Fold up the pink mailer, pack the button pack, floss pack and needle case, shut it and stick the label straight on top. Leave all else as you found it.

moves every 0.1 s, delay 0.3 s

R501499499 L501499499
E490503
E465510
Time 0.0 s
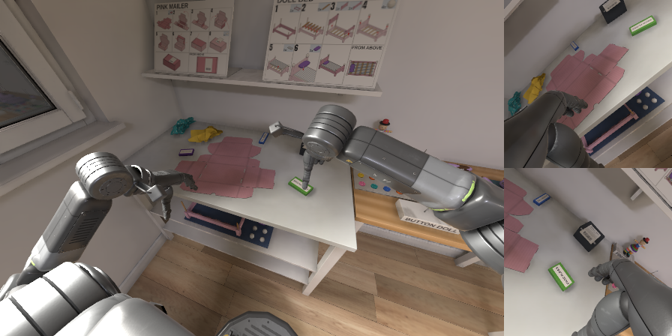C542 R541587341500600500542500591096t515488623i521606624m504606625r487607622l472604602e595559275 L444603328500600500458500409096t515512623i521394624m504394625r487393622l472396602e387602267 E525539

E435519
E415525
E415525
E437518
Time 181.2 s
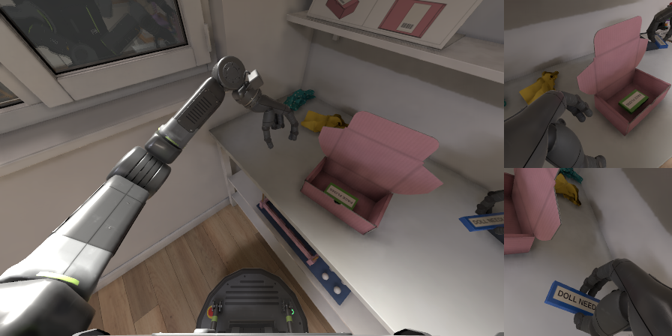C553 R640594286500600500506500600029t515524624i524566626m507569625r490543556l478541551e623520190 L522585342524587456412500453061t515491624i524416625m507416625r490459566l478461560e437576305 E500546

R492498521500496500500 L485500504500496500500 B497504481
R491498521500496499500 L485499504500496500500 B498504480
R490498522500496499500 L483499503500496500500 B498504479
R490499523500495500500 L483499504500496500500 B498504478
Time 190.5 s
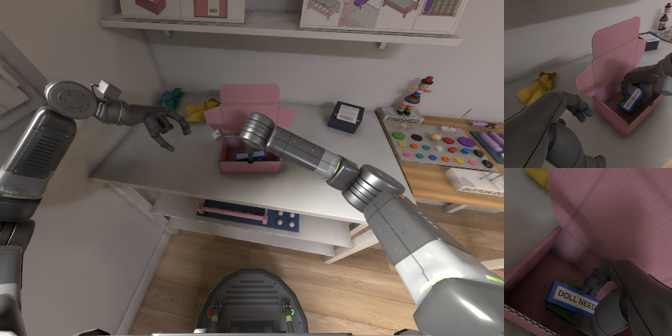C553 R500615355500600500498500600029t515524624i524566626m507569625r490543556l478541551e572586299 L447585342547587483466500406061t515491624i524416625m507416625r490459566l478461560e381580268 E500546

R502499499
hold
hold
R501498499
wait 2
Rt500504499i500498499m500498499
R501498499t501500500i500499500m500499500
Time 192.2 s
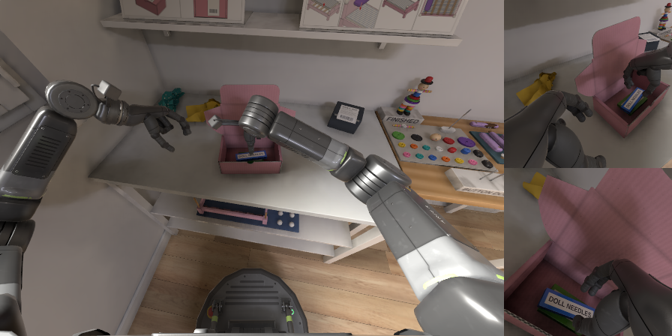C553 R500599354500600505498495600037t515520625i524572626m507573625r490542557l478540552e572577303 L447585342547587483466500406061t515491624i524416625m507416625r490459566l478461560e381580268 E500546

R501457498518500500500r500500502
R501459505518500501500r500500502l501500502e504483504
R501462513518500501500r500500502e504483504
R501463518518500500500r500500502l501500502e503485503
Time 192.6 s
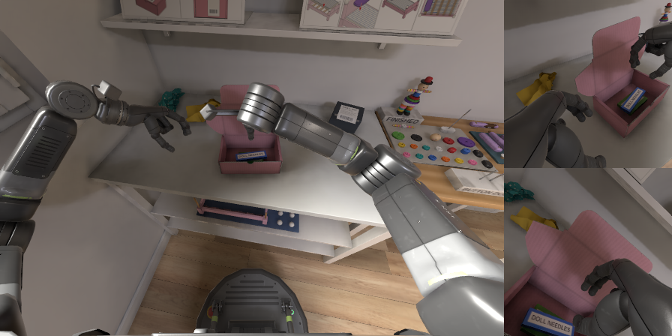C553 R500580353500596529498471596037t515520624i524572626m507572625r490540562l478539556e573572304 L447585342547587483466500406061t515491624i524416625m507416625r490459566l478461560e381580268 E500546

R500466522517500500500r500500502l500500502e501487502
R500475533511500500500e498489502
R500485541r500500501e495491503
R501493530
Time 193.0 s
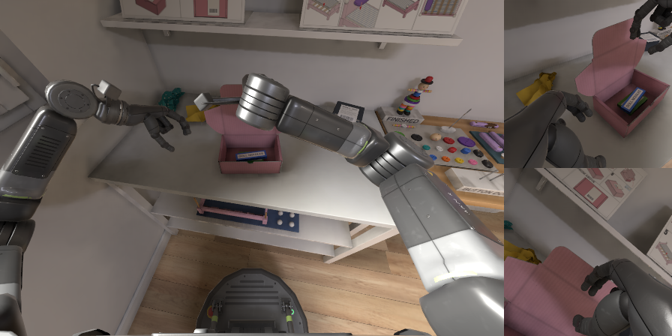C553 R500566358499587549498451587037t515520624i524572626m507572625r490540564l479539558e575566305 L447585342547587483466500406061t515491624i524416625m507416625r490459566l478461560e381580268 E500546

hold
hold
hold
hold
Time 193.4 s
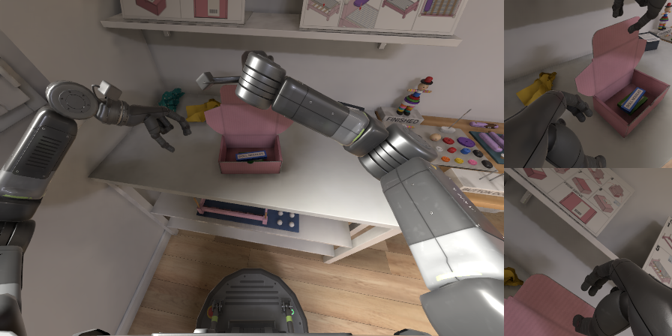C553 R500559373500582557498443582037t515521624i524572626m507572625r490540566l478539559e573562306 L447585342547587483466500406061t515491624i524416625m507416625r490459566l478461560e381580268 E500546

hold
hold
R500500499
R500500499
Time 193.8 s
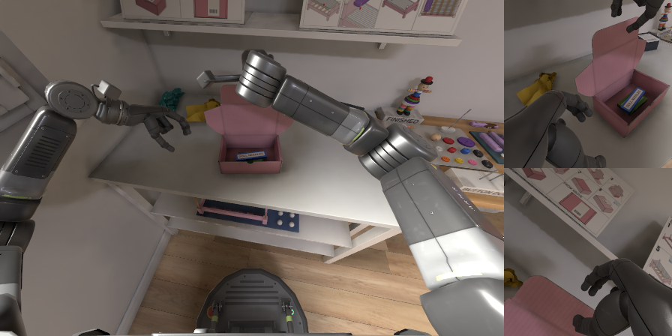C553 R500559373499582557498443582037t515521624i524572626m507572625r490540566l478539559e573562306 L447585342547587483466500406061t515491624i524416625m507416625r490459566l478461560e381580268 E500546

hold
hold
R501505499t500503500i500496500m500497500
R501510500t500505500i500494500m500495500
R502514500t499505500i500494500m500495500
